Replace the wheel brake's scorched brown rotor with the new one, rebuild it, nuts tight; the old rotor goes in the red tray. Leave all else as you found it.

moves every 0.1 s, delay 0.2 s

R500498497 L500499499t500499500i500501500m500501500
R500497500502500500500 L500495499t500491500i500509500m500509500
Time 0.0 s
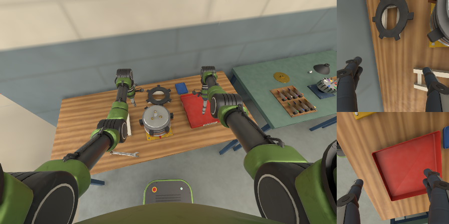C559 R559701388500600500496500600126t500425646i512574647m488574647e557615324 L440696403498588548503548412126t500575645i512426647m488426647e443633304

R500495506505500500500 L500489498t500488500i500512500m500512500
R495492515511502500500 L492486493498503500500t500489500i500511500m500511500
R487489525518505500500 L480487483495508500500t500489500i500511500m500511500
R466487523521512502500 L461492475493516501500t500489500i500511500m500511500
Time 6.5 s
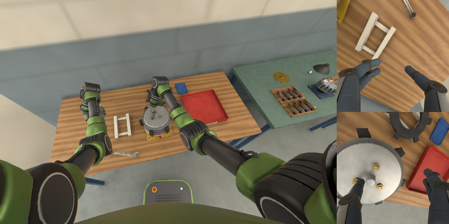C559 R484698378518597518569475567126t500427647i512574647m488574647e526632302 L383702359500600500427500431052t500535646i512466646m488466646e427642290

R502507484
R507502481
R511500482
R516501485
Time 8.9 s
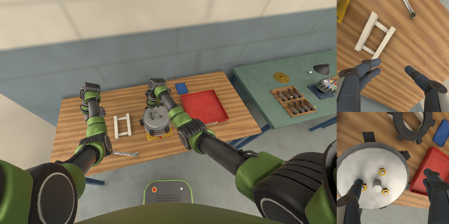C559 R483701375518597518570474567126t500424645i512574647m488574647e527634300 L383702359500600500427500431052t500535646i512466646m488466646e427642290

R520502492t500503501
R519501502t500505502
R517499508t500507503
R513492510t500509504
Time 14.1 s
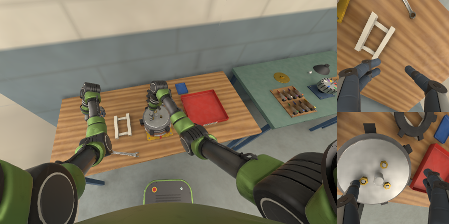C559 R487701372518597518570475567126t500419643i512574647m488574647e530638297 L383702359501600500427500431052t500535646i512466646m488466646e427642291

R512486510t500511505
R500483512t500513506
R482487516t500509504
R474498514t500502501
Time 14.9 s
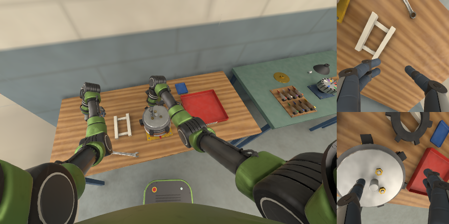C559 R483700377519597518569474567126t500428646i512574647m488574647e526631303 L383702359501600500427500431052t500535646i512466646m488466646e427642290

R508501481
R513501483
R519501487t500499500
R521500495t500503502
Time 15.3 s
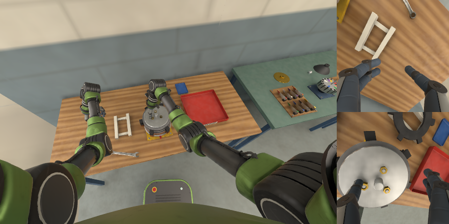C559 R484701373518597518571475566126t500421644i512574647m488574647e528636297 L383702359501600500427500431052t500535646i512466646m488466646e427642290

R520499505t500506503
R516495510t500509504
R511486510t500511505
R499483512t500512505
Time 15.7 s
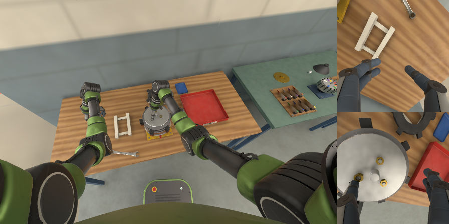C559 R489701373518597517569475568126t500418642i512574647m488574647e530638298 L383701360500600500427500431052t500535646i512466646m488466646e427642291

R482487515t500509503
R474497514t500502501
R479509507t500498499
R490514496t500496499
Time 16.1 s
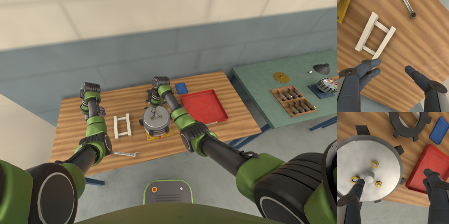C559 R486697377518597518569475567126t500429647i512574647m488574647e527633301 L383702359500600500427500431052t500535646i512466646m488466646e427642290

R499510487t500497499
R505504482t500498499
R508501481
R513501483t500498499
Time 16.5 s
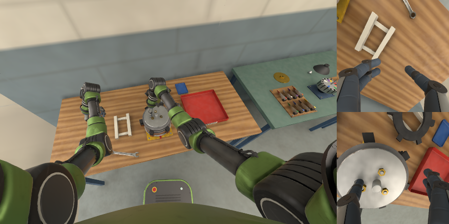C559 R483700376518597519570474567126t500426646i512574647m488574647e527634301 L383702359501600500427500431052t500535646i512466646m488466646e427642290

R519502486
R521500495
R520500505t500506503
R516495510t500508504
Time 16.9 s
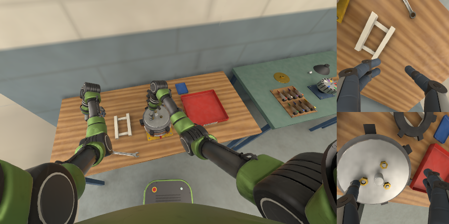C559 R488701372518597518570475567126t500418642i512574647m488574647e530638297 L383701359501600500427500431052t500535646i512466646m488466646e427642291

R511486510t500510505
R506482508t500512505
R503485504
Rt500503501
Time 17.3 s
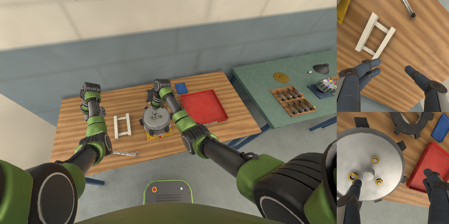C559 R490698374518597518569475568126t500426646i512574647m488574647e530637298 L383702360500600500427500431052t500535646i512466646m488466646e426641291

Rt500498499
Rt500497499
Rt500496499
R499500500
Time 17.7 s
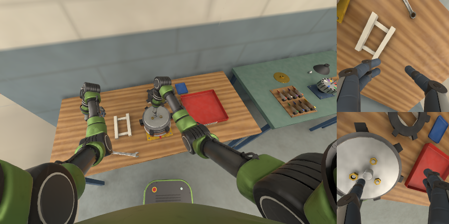C559 R491696374518597518569474567126t500427646i512574647m488574647e531637298 L383702359500600500427500431052t500535646i512466646m488466646e427642290

R487500507t500499499
R475502513
R475509511
R484515503
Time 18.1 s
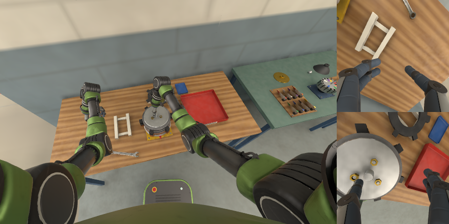C559 R487696376518597518569474567126t500425646i512574647m488574647e528635300 L383702359500600500427500431052t500535646i512466646m488466646e427642291

R494514492
R501507484
R506502481
R511500481
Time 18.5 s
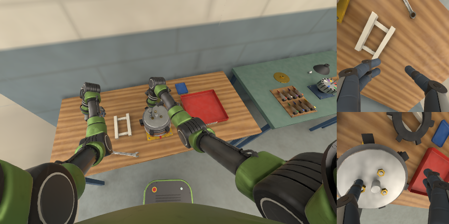C559 R483700375518597518570474567126t500426646i512574647m488574647e526633301 L383702359501600500427500431052t500535646i512466646m488466646e427642290

R516501484t500499500
R521500491
R520499502t500505503
R517498509t500508504
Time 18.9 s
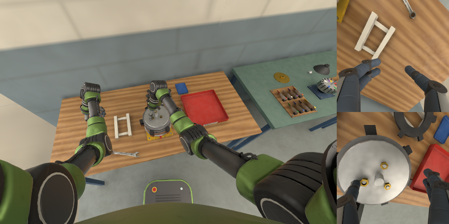C559 R486701372518597518570475567126t500419643i512574647m488574647e530638296 L383702359501600500427500431052t500535646i512466646m488466646e428642290

R512490511t500509504
R508482509t500510504
R504483505t500506502
R503488500t500501500
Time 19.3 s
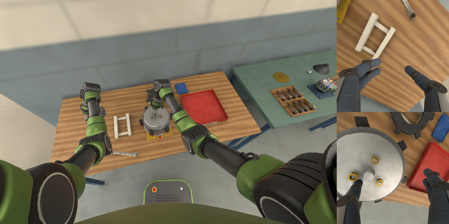C559 R490699374518597518569475568126t500427646i512574647m488574647e530637298 L383702360500600500427500431052t500535646i512466646m488466646e426641291

Rt500497499
hold
hold
hold
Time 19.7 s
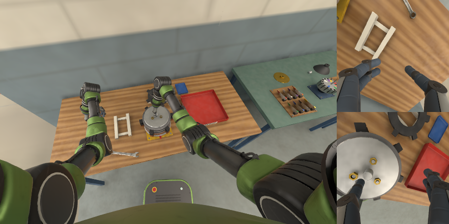C559 R491696374518597518569474567126t500426646i512574647m488574647e531637298 L383702359501600500427500431052t500535646i512466646m488466646e427642290

R501494500
R500488500500498500500
R496483499500488500500
R491484498501476500500
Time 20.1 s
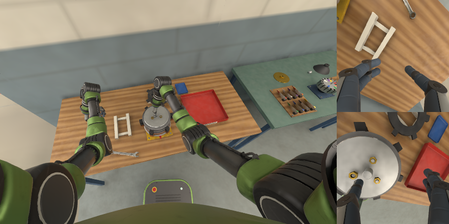C559 R491695374518597518569474567126t500425646i512574647m488574647e531637298 L383702359500600500427500431052t500535646i512466646m488466646e427642290

R485487501503464501500
R480491506505456501500
R476494510507452502500
R473496513509450502500
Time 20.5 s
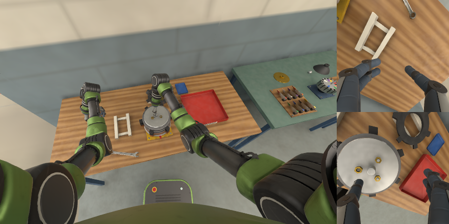C559 R487691376511596525545473585126t500425646i512574647m488574647e528636299 L383702359500600500427500431052t500535646i512466646m488466646e427642290

R474496513509449501500
R475496511509449500500
R478495507507449498500
R481495502506449496500
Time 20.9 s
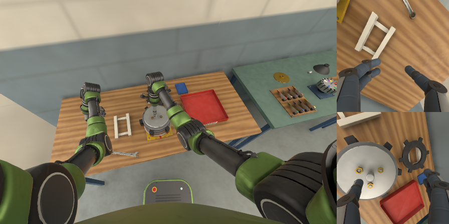C559 R478689380492593535494464593126t500425646i512574647m488574647e524632301 L383702359500600500427500431052t500535646i512466646m488466646e427642290

R483496497503449495500
R485496494501449493500
R489497489498449492500
R491497486496450492500
